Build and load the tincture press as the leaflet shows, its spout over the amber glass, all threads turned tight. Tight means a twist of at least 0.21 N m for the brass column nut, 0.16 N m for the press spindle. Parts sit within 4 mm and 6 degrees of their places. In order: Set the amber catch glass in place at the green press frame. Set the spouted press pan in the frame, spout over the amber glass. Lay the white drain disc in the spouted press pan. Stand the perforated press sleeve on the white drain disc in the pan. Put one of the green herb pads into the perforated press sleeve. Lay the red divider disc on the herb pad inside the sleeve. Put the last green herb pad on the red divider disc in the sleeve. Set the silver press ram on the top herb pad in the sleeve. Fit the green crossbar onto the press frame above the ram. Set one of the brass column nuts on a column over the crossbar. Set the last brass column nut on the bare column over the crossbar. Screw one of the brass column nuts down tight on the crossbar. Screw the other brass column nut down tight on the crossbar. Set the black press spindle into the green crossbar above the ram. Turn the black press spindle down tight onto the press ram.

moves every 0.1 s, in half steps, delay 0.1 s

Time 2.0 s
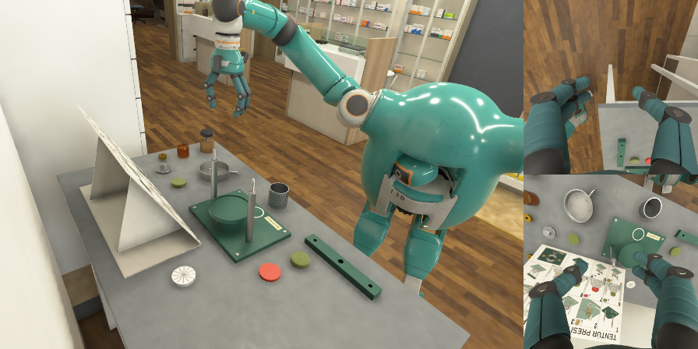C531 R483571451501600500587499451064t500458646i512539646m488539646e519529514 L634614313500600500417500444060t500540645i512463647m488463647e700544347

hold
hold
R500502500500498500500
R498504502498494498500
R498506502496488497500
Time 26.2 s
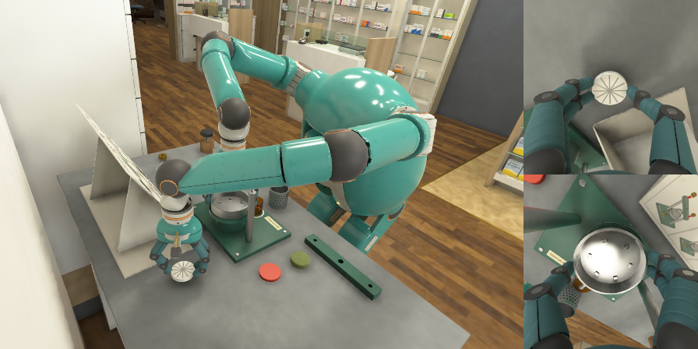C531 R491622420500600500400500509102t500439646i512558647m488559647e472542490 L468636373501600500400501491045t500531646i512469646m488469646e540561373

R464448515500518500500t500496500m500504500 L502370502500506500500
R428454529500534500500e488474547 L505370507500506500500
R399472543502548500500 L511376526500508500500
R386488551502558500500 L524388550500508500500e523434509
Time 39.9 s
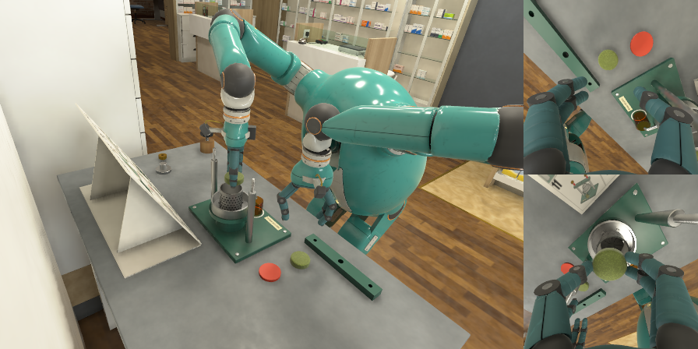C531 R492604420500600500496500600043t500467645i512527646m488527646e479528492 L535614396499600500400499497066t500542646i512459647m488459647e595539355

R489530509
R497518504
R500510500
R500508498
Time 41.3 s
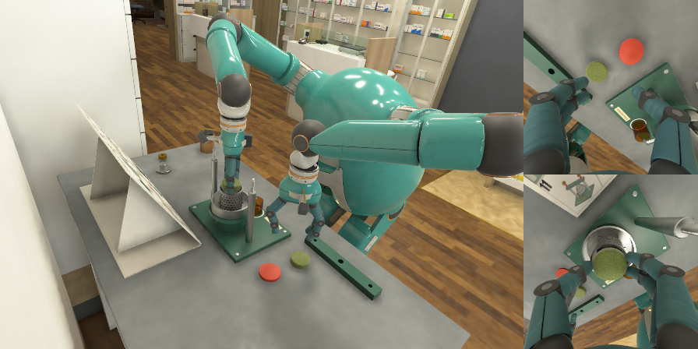C531 R490610422500600500496500600047t500465645i512529647m488529647e477531493 L527623390500600501400500509060t500539645i512461647m488462647e590543354

R507470566500504500500t500498500 L457550460500524502500t500501500
R511480600500504500500e484464589 L469536472500514502500e476512501
R514488623500506500500e484466607 L483518488500506502500
R515494629500506498500e487476613 L494504497
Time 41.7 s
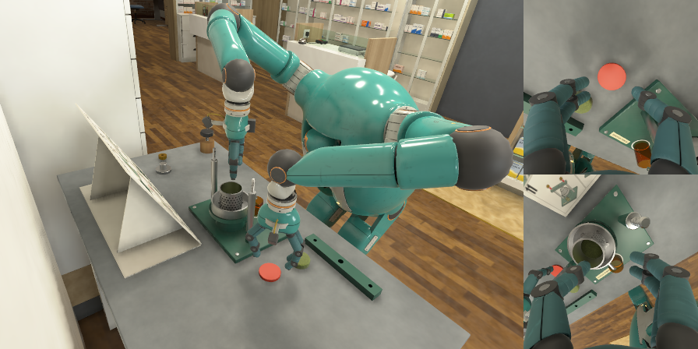C531 R492604434499600500499500600056t500462645i512535647m488535647e475525505 L518634381500600501403500526060t500539645i512462647m488462647e582548353

R507500630502506498500i500501500e482496621
R495502628502508498500e479518628
R475502626500508500500
R457502623502508500500
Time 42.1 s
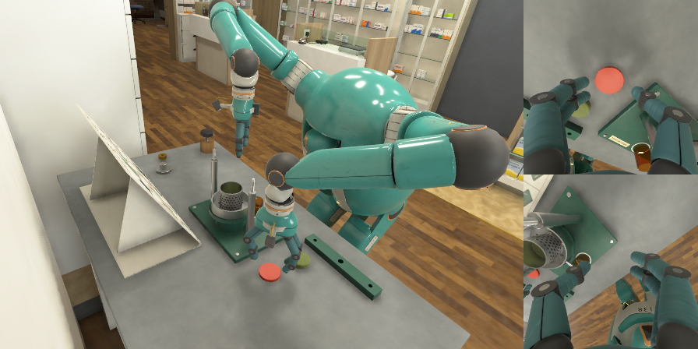C531 R493603462500600499504501600057t500462645i512536647m488536646e471523531 L517634380499600501404499527060t500539645i512462647m488462647e582548353

R442500615502508498500
R429502608502508498500
R416502600502508500500
R409502595502508500500
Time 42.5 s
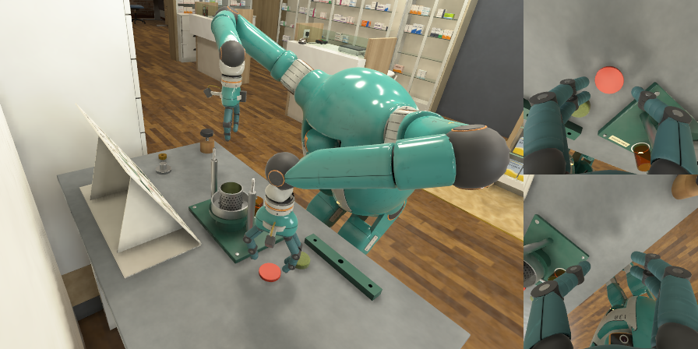C531 R481603487500600499510501599057t500462645i512536647m488536646e473533561 L517634381499600500404499527060t500539645i512462647m488462647e582548353

R403502588502508500500
R400504585502508502500
R400512583502506502500
R401522579502506500500
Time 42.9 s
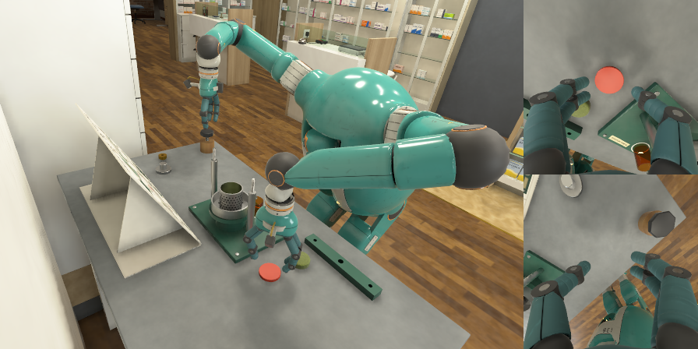C531 R461604506501600499516501599057t500462645i512536647m488536646e480543580 L517634381499600500404499527060t500539645i512462647m488462647e582548353

R408538572502506500500
R421554562502506502500
R448560541
R475556519500504502500
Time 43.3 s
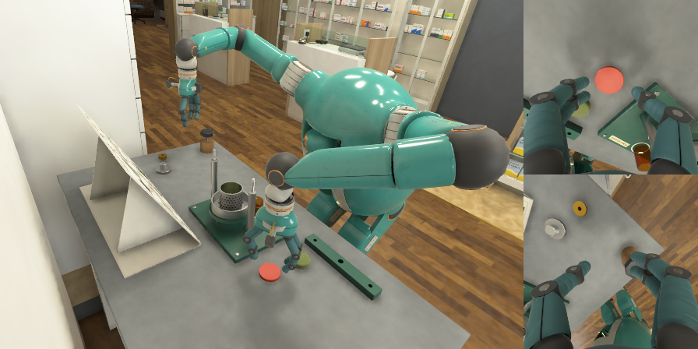C531 R442612522501600500520500598057t500462645i512536647m488536646e483548585 L517634381499600500404499527060t500539645i512462647m488462647e582548353

R493534505
hold
hold
R500500498
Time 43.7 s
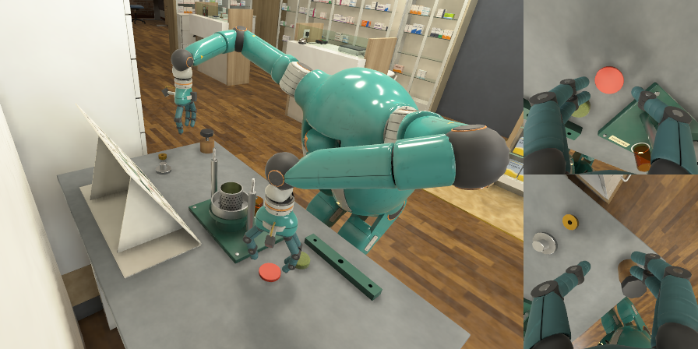C531 R439619525500600500522500598057t500462645i512536647m488536646e482549585 L517634381499600500404499527060t500539645i512462647m488462647e582548353

L500504500
L500518500498500498500
L502534500499500496500
L502534500
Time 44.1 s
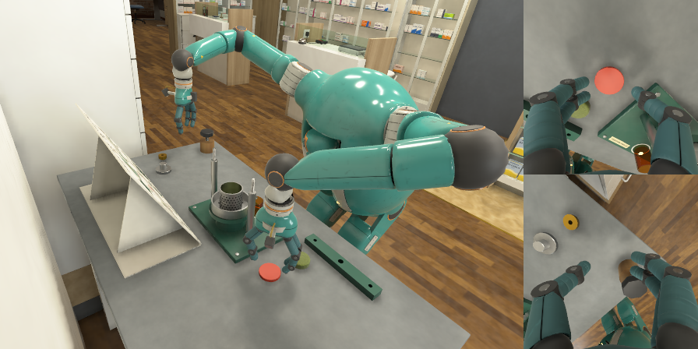C531 R439619525500600500522500598057t500462645i512536647m488536646e482549585 L517636381500600500404500527060t500539645i512462647m488462647e581548353

L500526498
L500518500
L500514500
L500508500
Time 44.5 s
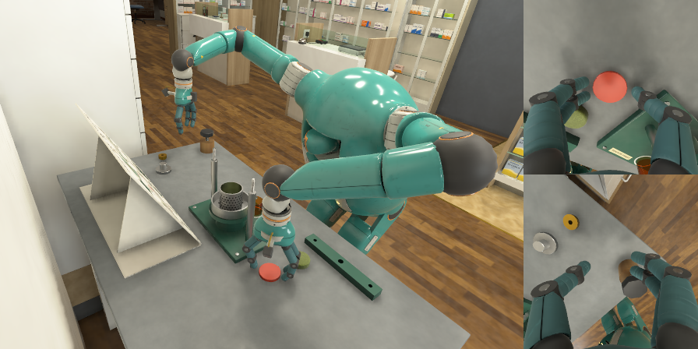C531 R439619525500600500522500598057t500462645i512536647m488536646e482549585 L518642381501600500404501527060t500539645i512462647m488462647e579551353

hold
hold
L500500500t500495500i500505500m500505500
hold
Li500505500m500505500
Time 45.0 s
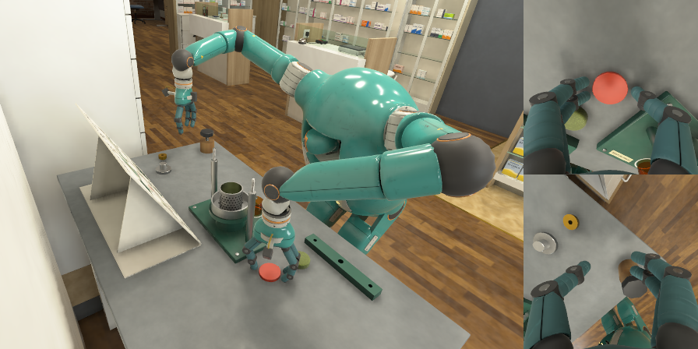C531 R439619525500600500522500598057t500462645i512536647m488536646e482549585 L518643381502600500404502527056t500537645i512463647m488464647e578551353

L500502500t500495500i500505500m500505500
Lt500495500i500505500m500505500
Li500505500m500505500
Lt500495500i500505500m500505500
Lt500501500i500506500m500501500
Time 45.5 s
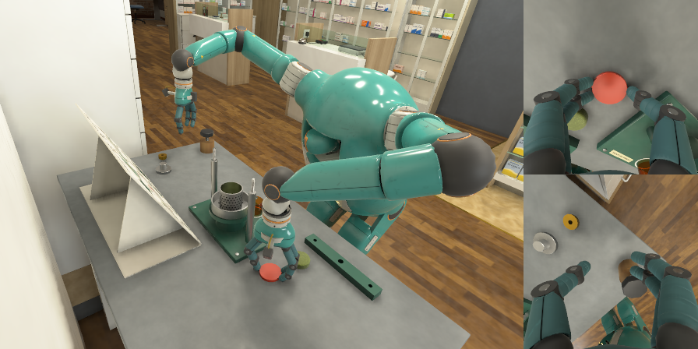C531 R439619525500600500522500598057t500462645i512536647m488536646e482549585 L518643381501600500404501527045t500531646i512468647m488468647e578551353

Lt500497499i500502499m500503499
L500500500t500496499i500503499m500504499
L500482500
L500456500t500495499
L498424502
L497402504e521458509
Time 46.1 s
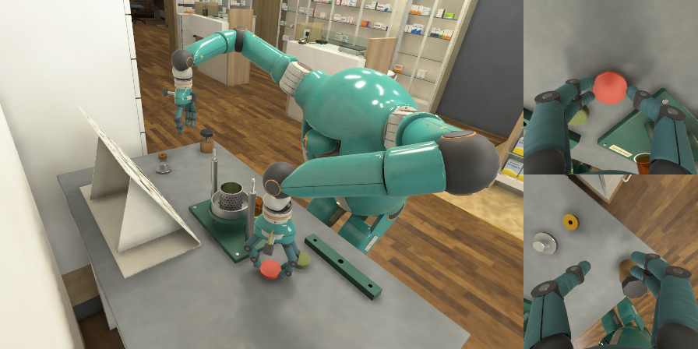C531 R439619525500600500522500598057t500462645i512536647m488536646e482549585 L518638381501600500404501527045t500531645i512469647m488469647e580550353

L495386507500498500500
L492380513
L490380517500496500500
L485382522e493456519
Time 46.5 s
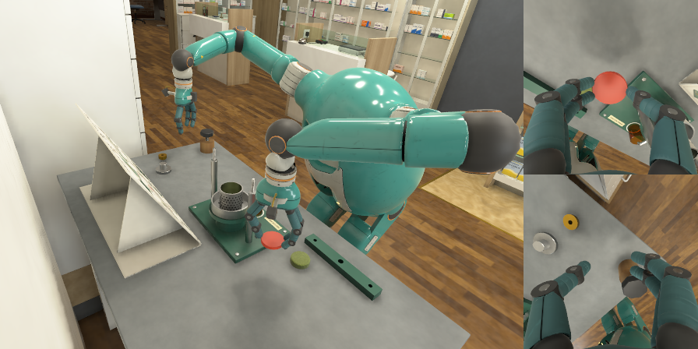C531 R439619525500600500522500598057t500462645i512536647m488536646e482549585 L516615382501600500403501526045t500531645i512469647m488469647e584541355

L477384533e480452526
L472390543500498498500e468454530
L462404557e453456536
L452420570500496500500
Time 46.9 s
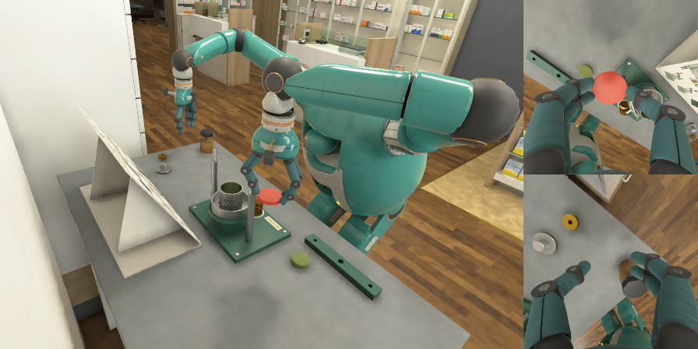C531 R439619525500600500522500598057t500462645i512536647m488536646e482549585 L512590389501600500403501524045t500531645i512469647m488469647e581532360

L444454585
L439492593500498500500
L440534589502498500500
L447566578502496500500e428510539
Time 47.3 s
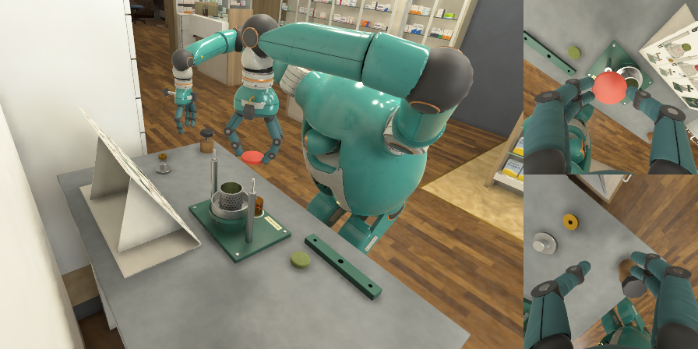C531 R439619525500600500522500598057t500462645i512536647m488536646e482549585 L501580406501600499402501522045t500531645i512469647m488469647e565525370

L460588559e440520528
L472596541500498502500e453526516
L485582522
L493562509
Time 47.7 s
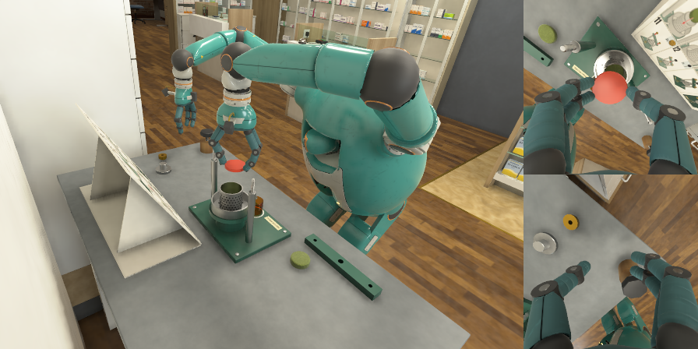C531 R439619525500600500522500598057t500462645i512536647m488536646e482549585 L492597419501600500402501520045t500531645i512469647m488469647e552529377

L498532502
hold
hold
hold
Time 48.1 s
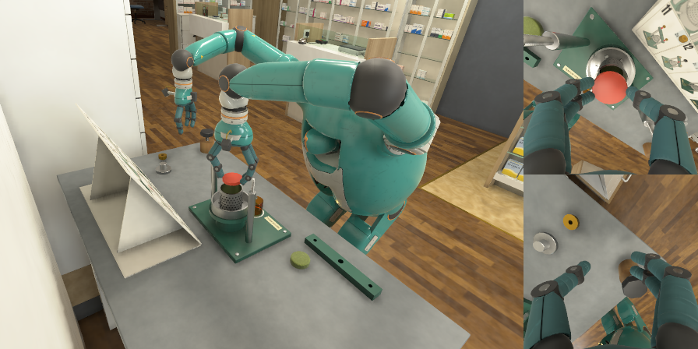C531 R439619525500600500522500598057t500462645i512536647m488536646e482549585 L491605421501600500402501520045t500531645i512469647m488469647e549532377

L500500500
L498510500
L496528499
L496534499
L498526500
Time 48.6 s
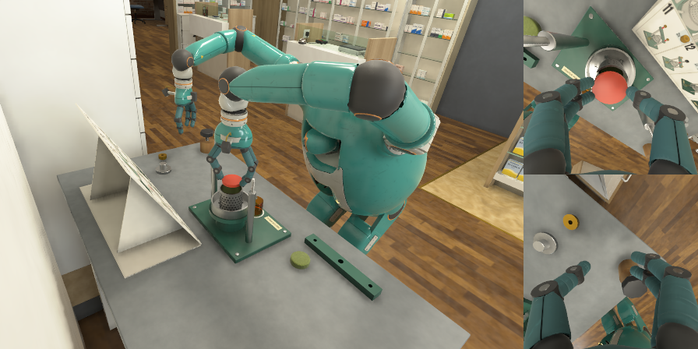C531 R439619525500600500522500598057t500462645i512536647m488536646e482549585 L490607421500600500402501520045t500531645i512469647m488469647e548533376

L500514500
hold
hold
hold
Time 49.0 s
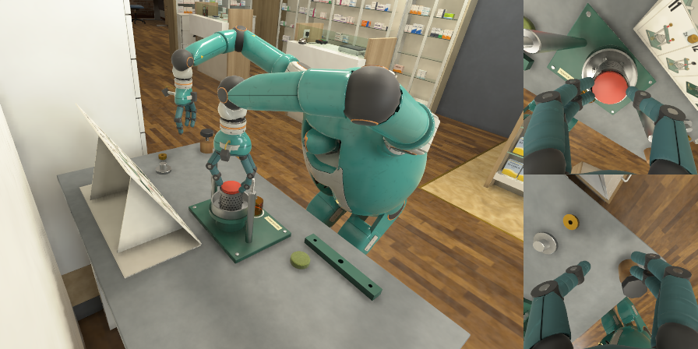C531 R439619525500600500522500598057t500462645i512536647m488536646e482549585 L490611421501600500402501520045t500531645i512469647m488469647e547535376

L500498500t500498500i500501500m500502500
Lt500501500i500501500m500501500
L500496500t500502500i500498500m500498500
L500490500t500503500i500497500m500497500
L500476500500502500500t500503500i500495500m500495500
L502458498500508500500t500510500i500490500m500490500
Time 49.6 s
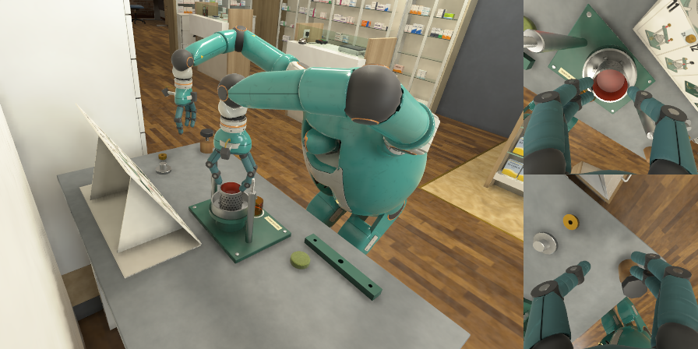C531 R439619525500600500522500598057t500462645i512536647m488536646e482549585 L490609421500600500402500520049t500533645i512467647m488467647e548535376

L507434495500520500500t500511500i500490500m500490500
L513414490500532500500
L533406478500542500500e546468486
L553418465500548500500e562474472
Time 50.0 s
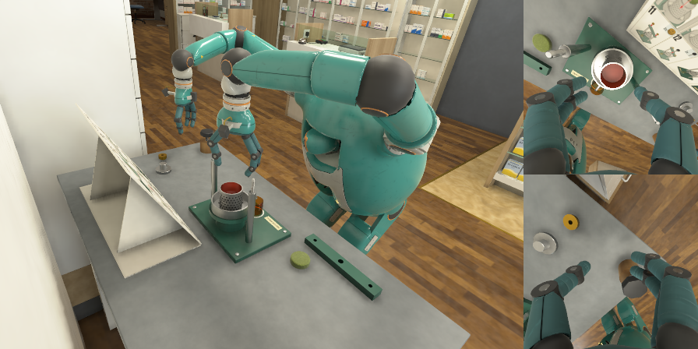C531 R439619525500600500522500598057t500462645i512536647m488536646e482549585 L492594419500600500407500537069t500544645i512458647m488458647e552530376

L573456449500552500500e577494454
L585500441500552500500e584516443
L580536442500546500500e580530444
L567552451500540500500e569534455
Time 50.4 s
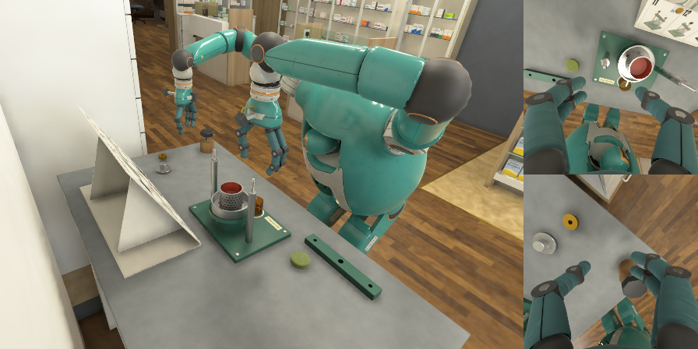C531 R439619525500600500522500598057t500462645i512536647m488536646e482549585 L508588408499600500427499569070t500544645i512457647m488457647e567529367

L547554468500530498500e546528470
L527546481500520498500
L511524491
L504508497
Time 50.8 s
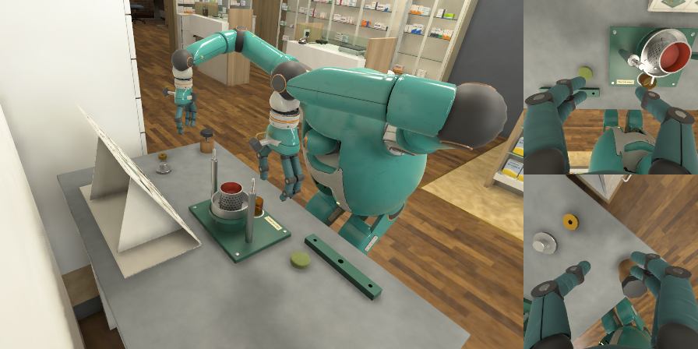C531 R439619525500600500522500598057t500462645i512536647m488536646e482549585 L517598402500600501442499582070t500544645i512457647m488457647e578535359

hold
hold
B500499505
B502496517
B504492535
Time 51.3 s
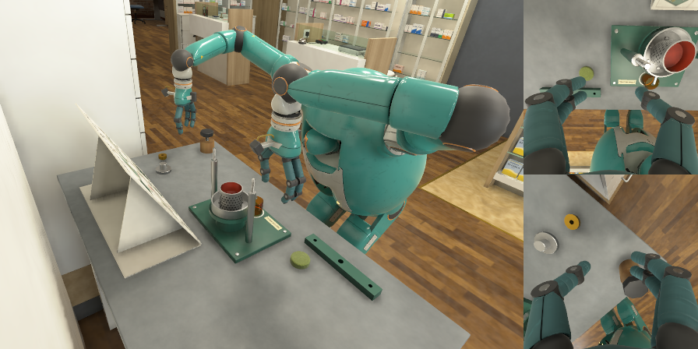C531 R439619523500600500521500598057t500462645i512536647m488536646e482549585 L518598401500600501441499581070t500544645i512457647m488457647e579535359

B505489551
B506486560
B507486563
B506487559
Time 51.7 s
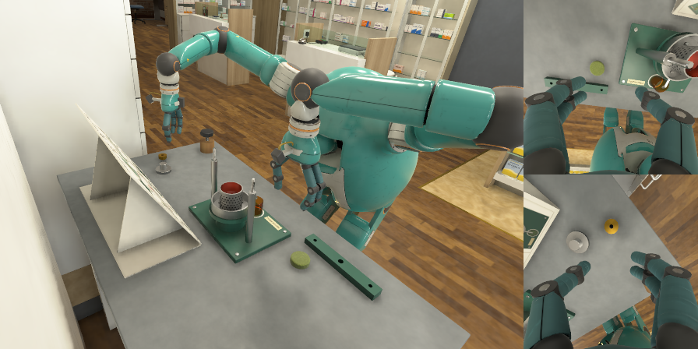C531 R431619503500600500506500600057t500462645i512536647m488536646e466549572 L528598395500600501430499571070t500544645i512457647m488457647e593535362

B505489548
B503493532
B501497513
hold
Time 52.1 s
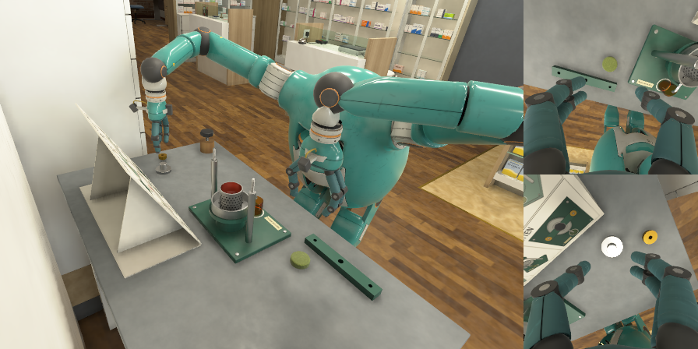C531 R426619486501600500493500600057t500462645i512536647m488536646e451549557 L536598391500600501421499561070t500544645i512457647m488457647e607535367

hold
hold
hold
L500520500
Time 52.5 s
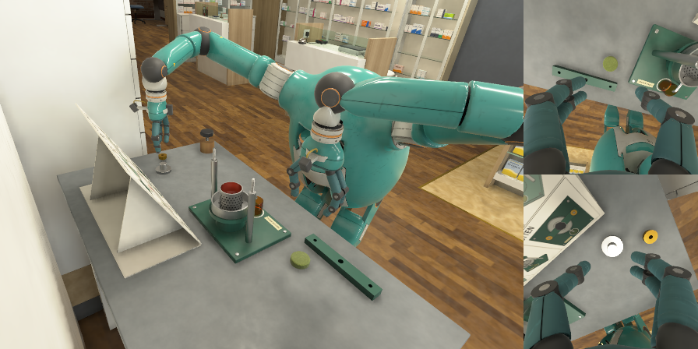C531 R427619487500600500493500600057t500462645i512536647m488536646e451549557 L536598391500600501421499562070t500544645i512457647m488457647e608535367

L500546500
L498576500
L498598500500502500500
L498610500e480538485
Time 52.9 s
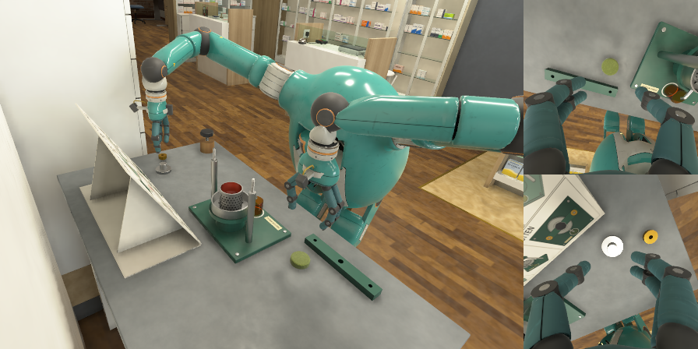C531 R427619486500600500493500600057t500462645i512536647m488536646e451549557 L536610391500600501421500562070t500544645i512457647m488457647e606539366

L498608500e475534489
L500588500e481532489
L500560500
L500532500
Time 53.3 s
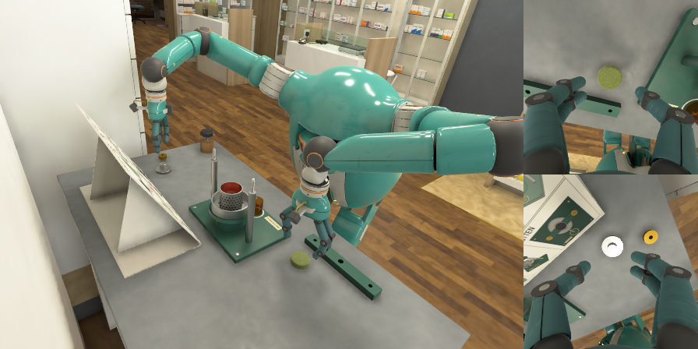C531 R427619486500600500493500600057t500462645i512536647m488536646e451549557 L536631391500600501422500562070t500544645i512457647m488457647e601547363

hold
hold
L500500500498502500500
hold
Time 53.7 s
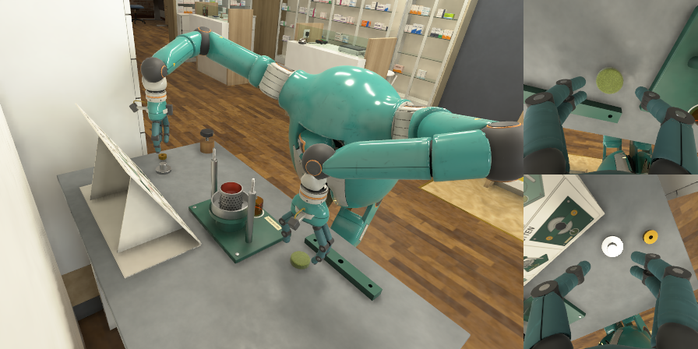C531 R427619486500600500493500600057t500462645i512536647m488536646e451549557 L536633391500600500422500562070t500544645i512457647m488457647e601549362

L500500500500500500500
L500502500t500495500i500504500m500504500
L500514500i500505500m500505500
L500530500t500495500i500505500
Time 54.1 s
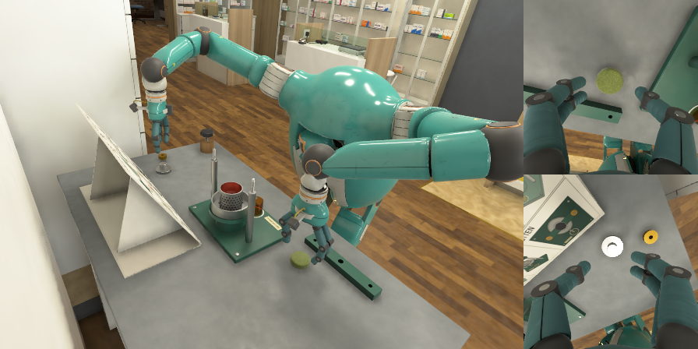C531 R427619486500600500493500600057t500462645i512536647m488536646e451549557 L536634391500600500422500563067t500543645i512458647m488458647e600549362

L500536500t500495500i500505500m500505500
L500532500t500495500i500505500m500505500
L500522500t500495500i500505500m500505500
L500514500t500495500i500505500m500505500
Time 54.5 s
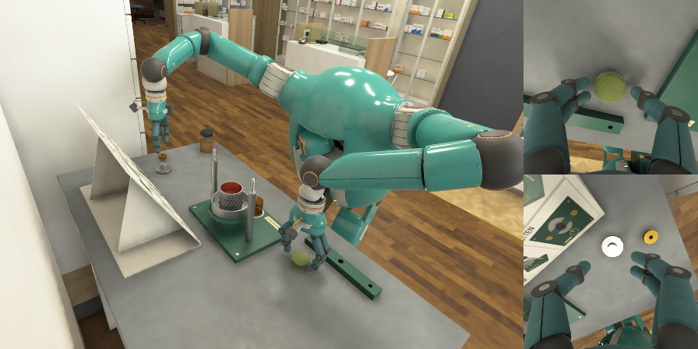C531 R427619486500600500493500600057t500462645i512536647m488536646e451549557 L536641391500600500422500563056t500537645i512464647m488464647e599552361

Lt500495500i500505500m500505500
L500502500t500495500i500505500m500505500
Lt500495500i500505500m500505500
Lt500500501i500505500m500501500
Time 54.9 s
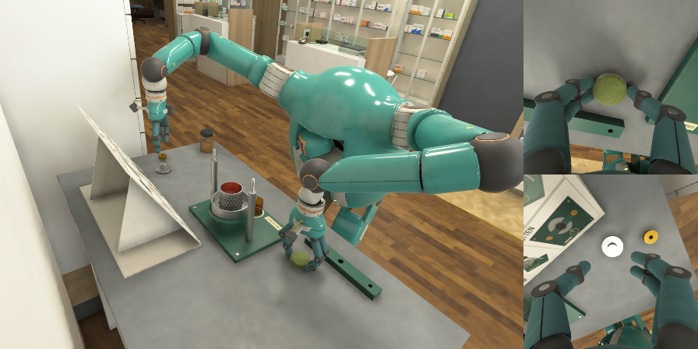C531 R427619486500600500493500600057t500462645i512536647m488536646e451549557 L536642391500600500422500563046t500532645i512469647m488469647e598553361

R500504500t500504500i500496500m500496500 L500496500t500499500i500501500m500501500
R502528500t500505500i500495500m500495500 L500480500t500495499i500503499m500504499
R502554500t500505500 L500456500t500491498i500504499m500506499
R502566500t500505500i500495500m500495500 L499426504t500490497i500506498m500507498
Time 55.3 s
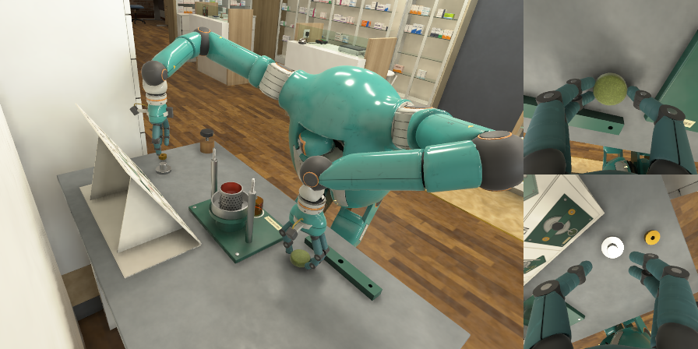C531 R427623486500600500493500600051t500465645i512533647m488533647e451550557 L536639391500600500422500563044t500531646i512470647m488469647e599553361

R502564500t500505500i500495500m500495500 L501402510t500490498i500507499m500508499e518448515
R502554500t500505500i500495500m500495500 L499388522
R502542500t500505500i500495500m500495500 L497386538
R500528500t500505500i500495500m500495500 L494402562t500491498m500508498
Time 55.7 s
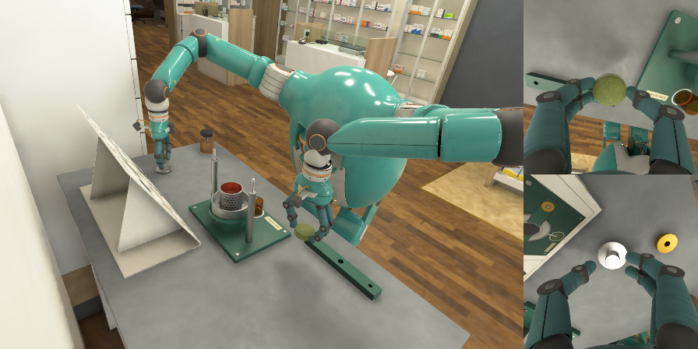C531 R427636487501600500493500600040t500471645i512528647m488528647e449551554 L536618394499600500422500563043t500530645i512471647m488470647e603543364

R500516500t500505500i500495500m500495500 L491422584
Rt500505500i500495500m500495500 L482454603e438454528
Rt500505500i500495500m500495500 L471480611e415458535
Rt500505500i500495500m500495500 L443496595e396474538
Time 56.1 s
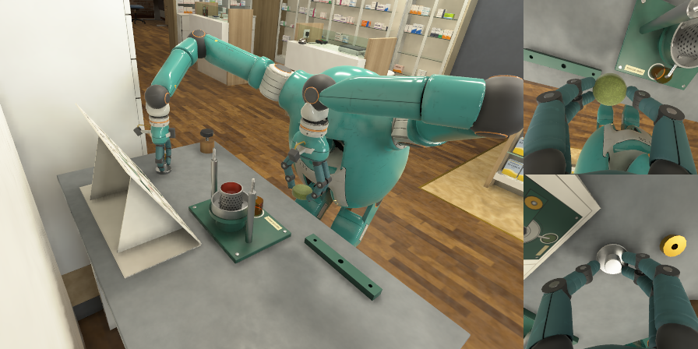C531 R428639486500600500493500600029t500477645i512522647m488522647e448552553 L533604413500600500422500563043t500530645i512471647m488470647e595533369

Rt500505500i500495500m500495500 L414500569e390492540
Rt500505500i500495500m500495500 L390500536e398506539
Rt500505500i500495500m500495500 L382500508e412514537
R500500500t500505500i500501500m500495500 L383500488502500500500e425522532
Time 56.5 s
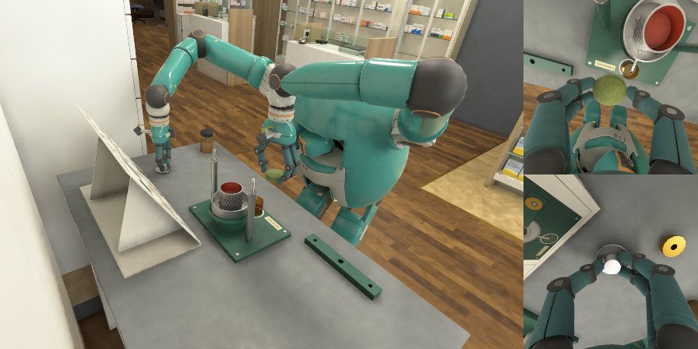C531 R427639487500600500493500600018t500482646i512518647m488517647e448551553 L514603425500600500422500563043t500530645i512471647m488470647e573530378

Rt500502499i500498499m500499499 L392500477e435524530
Rt500505497i500495498m500497498 L414502476
Rt500507497i500492498m500495498 L440500482
Rt500506498i500495499m500496499 L469500488
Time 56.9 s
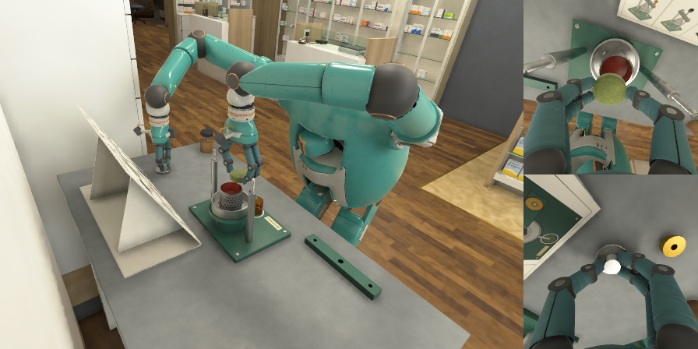C531 R427639487500600500493500600016t500483645i512517647m488516646e448551553 L493604422501600501422500563043t500530645i512471647m488470647e558535384

Ri500495499m500496499
hold
Ri500495498m500495498 L500500500
L500502500
Rt500507497 L498518500t500492498i500506499m500507499
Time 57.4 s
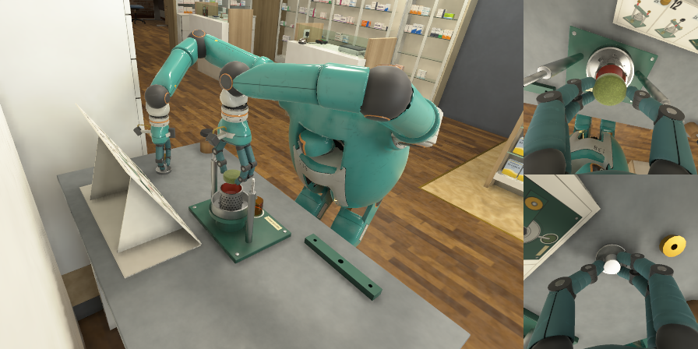C531 R427639487500600500493500600016t500483645i512517647m488516646e448551553 L491604421500600500422500563043t500530645i512471647m488470647e556536386

L496536499t500493498m500506499
Ri500495498 L496536499i500505499
Ri500494498 L498526498
L500512498t500493499m500505499
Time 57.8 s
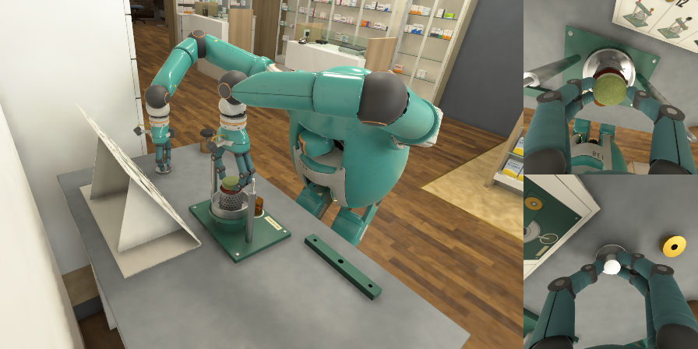C531 R427639487500600500493500600016t500483645i512517646m488516646e448552553 L490609421500600500422500563043t500530645i512471647m488470647e555539385

hold
Rt500508497 Lt500494499
Li500504499
R500496500t500510496i500492497m500493497 Lt500495499i500503499m500504499
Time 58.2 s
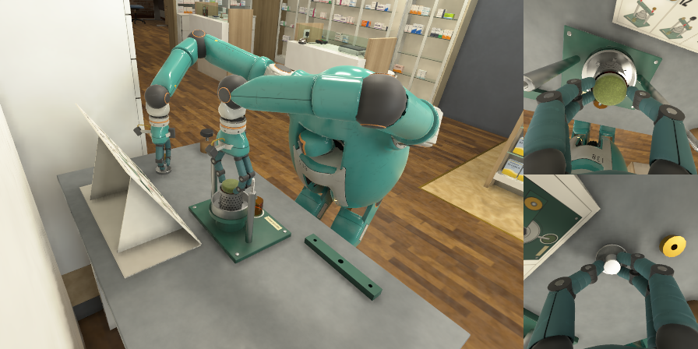C531 R427639487500600500493500600016t500483645i512516646m488516646e448551553 L490611420500600500422500563043t500531646i512471647m488470647e555540385

R502476498t500517492i500486495m500487495 Lt500498500i500501500m500501500
R505450495t500523489i500482493m500483493 L500498500t500501500i500499500m500499500
R516422484m500483493 L502496500t500502500i500498500m500498500
R530402470i500482492 L502492500500498500500t500503500i500497500m500497500
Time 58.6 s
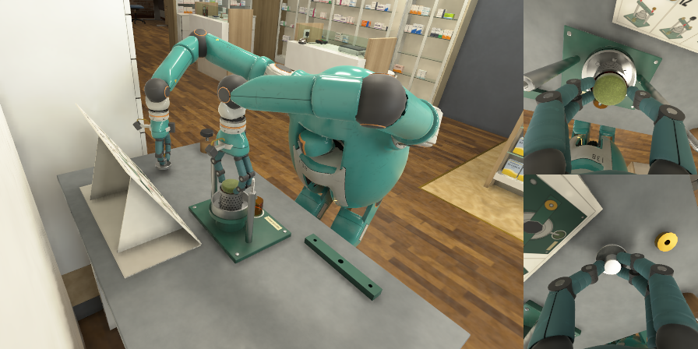C531 R428632486500600500493500600013t500485644i512516646m488515646e449551554 L490610421500600500422500563045t500532646i512470647m488469647e555539385

R542394455i500481492m500483493 L502474500500496500500t500504500i500496500m500495500
R554396447 L502454498500490500500t500505500i500495500
R561402440e492466455 L511426495500482500500
R565410434500502500500 L526408489500474500500i500497500e538446503
